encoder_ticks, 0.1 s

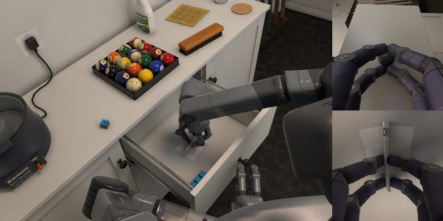R joints 92 5 -115 83 94 -66 32, 612 116 28, 2 -2 -100, 70 72 0, 0, tips 22 -10 173, 22 8 172, -22 10 171, -22 -8 171. L joints 48 31 -116 127 123 99 -81, 431 -40 82, 98 -18 0, 0 0 -100, 0, tips 22 8 175, 22 -9 176, -22 -10 176, -22 8 176. Torso joints 432. Camera -29 173 952, 66 4 -75, -5 -99 -10
3093,2104,739,2997,3116,1293,2409,0,22,-10,173,22,8,172,-22,10,171,-22,-8,171,2596,2402,729,3495,3451,3180,1131,0,22,8,175,22,-9,176,-22,-10,176,-22,8,176,432

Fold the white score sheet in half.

3100,2110,746,3005,3120,1286,2409,0,22,11,162,22,-23,154,-22,-18,156,-22,20,155,2603,2399,731,3493,3455,3161,1131,0,22,5,174,22,-5,175,-22,-3,174,-22,1,174,432
